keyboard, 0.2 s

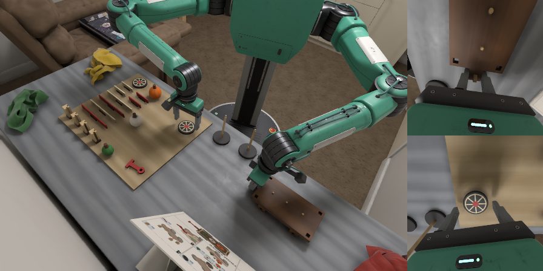R -21 674 612, 1 100 0, -85 1 53, 82. L 214 695 373, -7 100 6, -65 0 -76, 28. Camera 724, 5 78 63, 100 -6 0

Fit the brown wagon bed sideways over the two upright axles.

L> d1 r3 w1 k2 j2 x28
